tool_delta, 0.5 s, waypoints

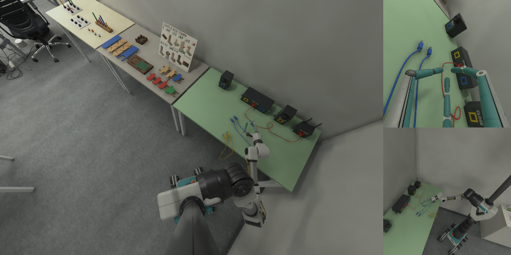R 454 1013 477, 3 41 91, 87 -45 18, 24, tips 0 -18 200, 15 9 199, -16 9 200. Base. Camera 1099, 0 92 40, 100 0 0

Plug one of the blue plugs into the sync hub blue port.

R497445517525512488501t500500500i500500500m500500500 B500500500
